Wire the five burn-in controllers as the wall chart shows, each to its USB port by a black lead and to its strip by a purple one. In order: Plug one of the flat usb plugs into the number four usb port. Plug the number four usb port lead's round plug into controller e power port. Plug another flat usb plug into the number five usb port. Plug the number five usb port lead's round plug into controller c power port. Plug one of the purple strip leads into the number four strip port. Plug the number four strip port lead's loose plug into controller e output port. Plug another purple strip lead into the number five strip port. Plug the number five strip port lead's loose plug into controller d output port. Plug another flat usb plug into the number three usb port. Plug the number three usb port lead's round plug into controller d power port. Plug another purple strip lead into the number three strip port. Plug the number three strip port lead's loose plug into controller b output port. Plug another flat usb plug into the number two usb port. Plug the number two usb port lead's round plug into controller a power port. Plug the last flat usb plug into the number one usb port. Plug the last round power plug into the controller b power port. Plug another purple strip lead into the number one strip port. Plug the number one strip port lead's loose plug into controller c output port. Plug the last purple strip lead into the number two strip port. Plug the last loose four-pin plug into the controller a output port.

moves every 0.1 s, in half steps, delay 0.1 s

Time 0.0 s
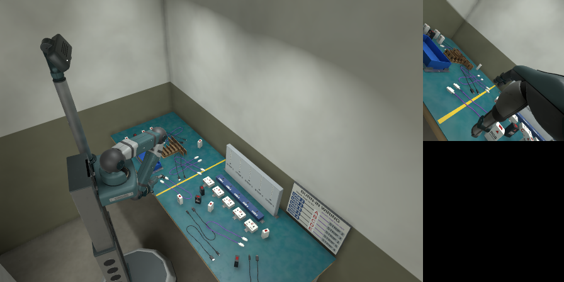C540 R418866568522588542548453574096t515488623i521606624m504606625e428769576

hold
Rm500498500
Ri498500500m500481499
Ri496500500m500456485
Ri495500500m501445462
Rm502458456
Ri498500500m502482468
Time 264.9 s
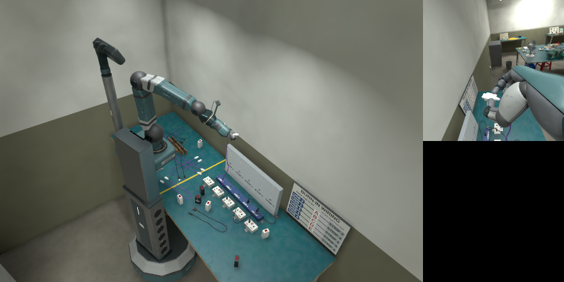C540 R533745546569568524532501405004t518533607i518559609m506545563e408695600

B502500494
B501500495
B501500496
hold
hold
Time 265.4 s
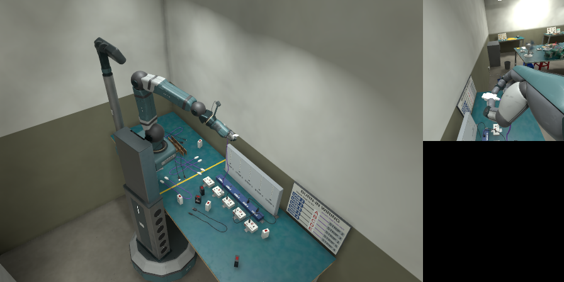C540 R533745545570568522530501405004t518533607i518559609m506545563e409695601

hold
hold
hold
hold
hold
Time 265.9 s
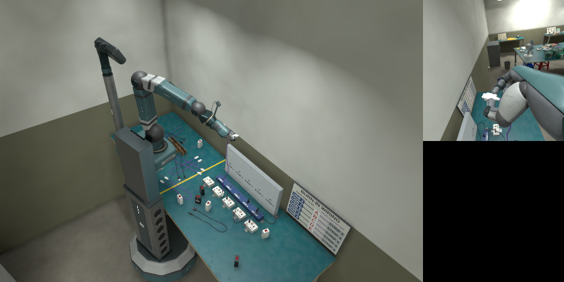C540 R533745545570568522530501405004t518533607i518559609m506545563e409695601

hold
hold
hold
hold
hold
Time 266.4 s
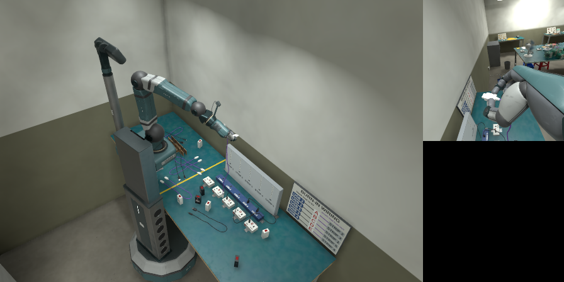C540 R533745545570568522530501405004t518533607i518559609m506545563e409695601

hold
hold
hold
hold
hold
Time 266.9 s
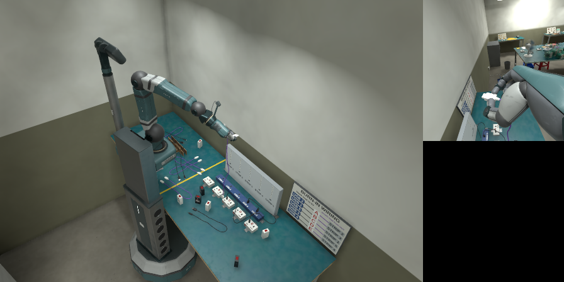C540 R533745545570568522530501405004t518533607i518559609m506545563e409695601

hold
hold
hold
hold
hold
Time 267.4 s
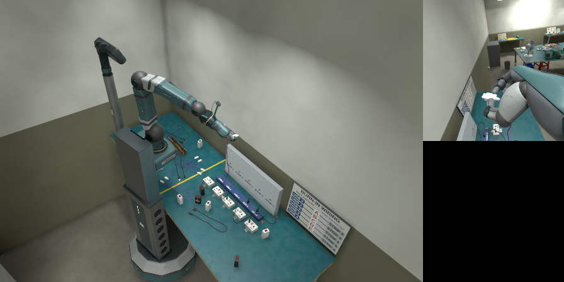C540 R533745545570568522530501405004t518533607i518559609m506545563e409695601

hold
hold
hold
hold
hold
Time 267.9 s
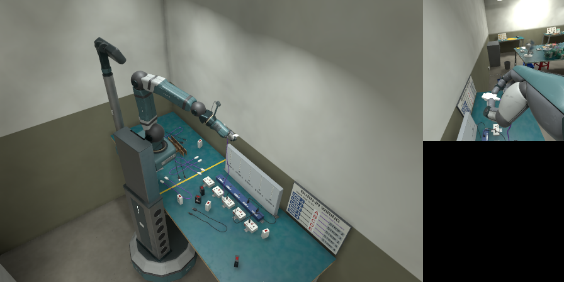C540 R533745545570568522530501405004t518533607i518559609m506545563e409695601

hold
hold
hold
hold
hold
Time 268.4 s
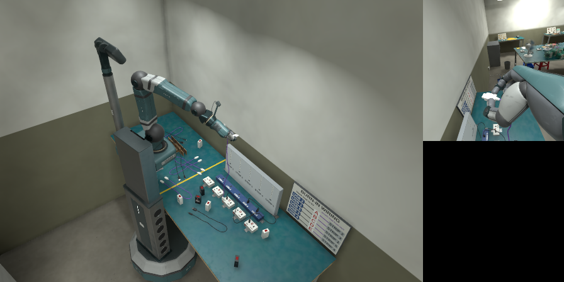C540 R533745545570568522530501405004t518533607i518559609m506545563e409695601

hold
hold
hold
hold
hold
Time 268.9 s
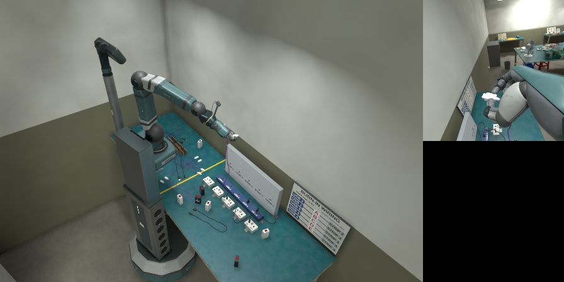C540 R533745545570568522530501405004t518533607i518559609m506545563e409695601

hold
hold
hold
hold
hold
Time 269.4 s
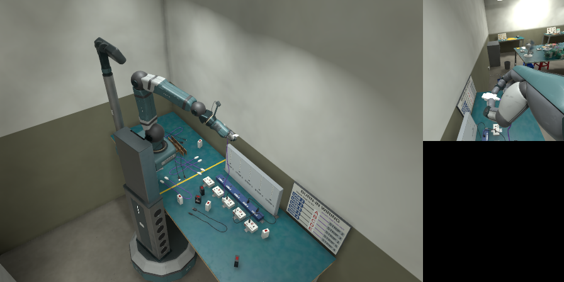C540 R533745545570568522530501405004t518533607i518559609m506545563e409695601

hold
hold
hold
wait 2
R504500490500502500500
R510500479500504500500
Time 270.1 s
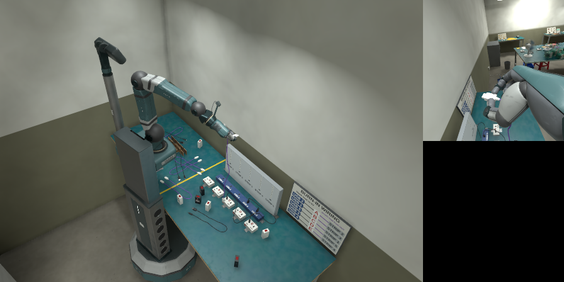C540 R533745544570568522530501405004t518533607i518559609m506545563e409695600

R517500460500506500500
R522500443500508500500
R525500425500512500500
R525500411500514500500
R524500403498514500500t502514493i504483488
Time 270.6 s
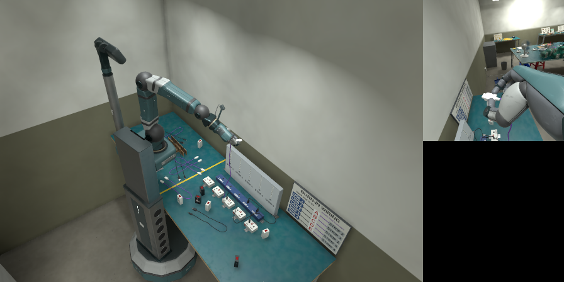C540 R538745531571568518523501403004t518533607i518559609m506545563e420695594

R521500398498514500500t502517491i504481486
R515500397498514500500t502520489i505479484
R510500400500514498500t502523487i505477482
R507500410500514498500t503525484i506475479
R503498423498510498500t503527482i506474477
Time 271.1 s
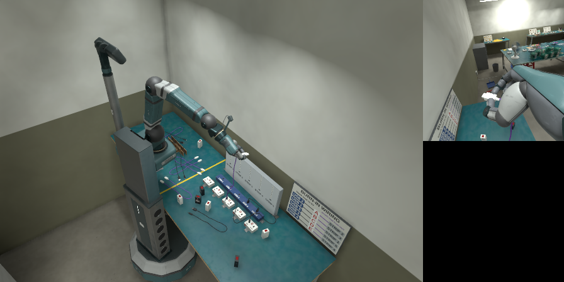C540 R543745508573568510512501401004t518532607i518558609m506545563e431696585

R499498445498508500500
R496498465
R495500483t503524485i506476480m500501499
R497500493t502521488i505479483m500501498
Rt501517491i504482487
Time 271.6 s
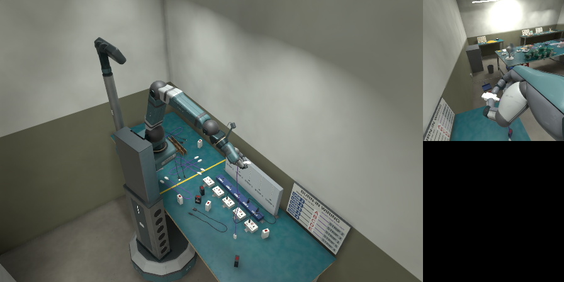C540 R544745495573568505506501400005t519532607i518558609m506545562e436698580

Rt500513493i503485489
hold
Rm500500501
B498500494
B492500481
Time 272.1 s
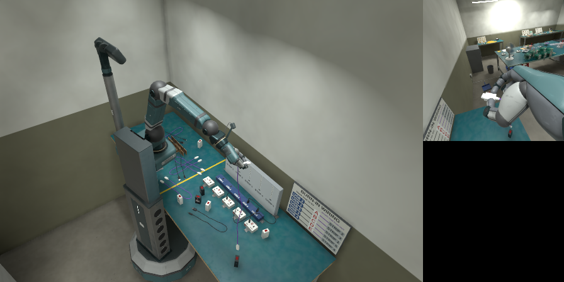C540 R544745495573568505506500400005t518533607i521558609m506546561e436698579

B487500468
B486500467
B491500480
hold
R505500505500500500500
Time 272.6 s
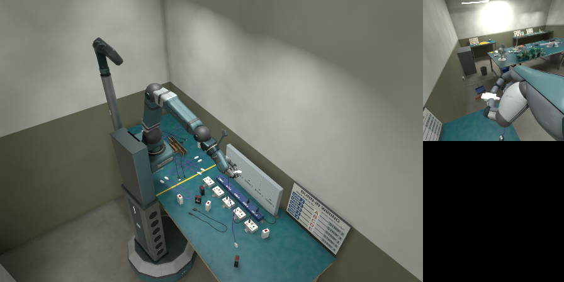C540 R532745479573568499498501400005t518533607i521558609m506546562e432698574

Rt502513494m500499501
hold
hold
hold
hold
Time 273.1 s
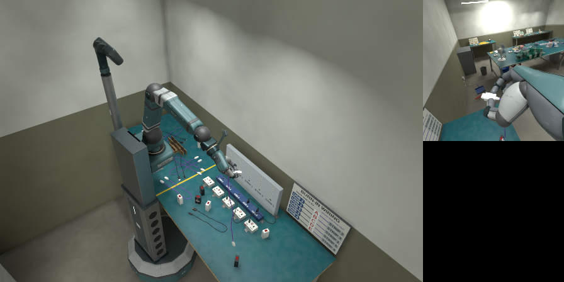C540 R532745480573568499498501400004t518533607i521558609m506545563e432698574

hold
hold
hold
hold
hold
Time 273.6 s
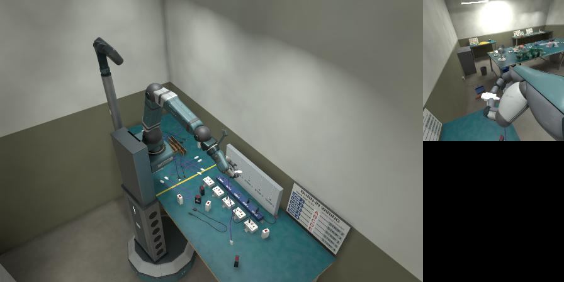C540 R532745480573568499498501400004t518533607i521558609m506545563e432698574

hold
hold
hold
Rt503513494
hold
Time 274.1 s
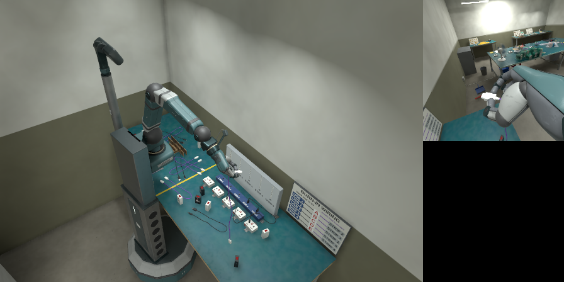C540 R532745480573568499498501400004t518533607i521558609m506545563e432698574

hold
hold
R500512498
R501526494
R502550490498498502500
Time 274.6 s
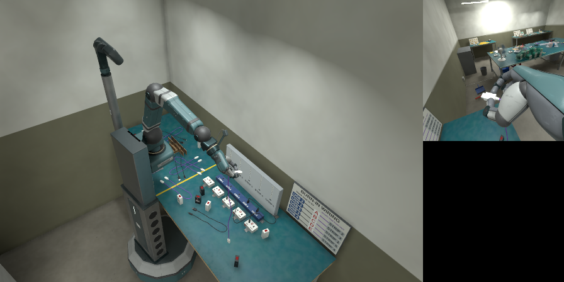C540 R532746480573568499498501400004t519532607i521558609m506545563e433698573

R502570486495498503500
R504590487497498504500
R506602491497498504500
R508606501498498502500
R512604512498496500500
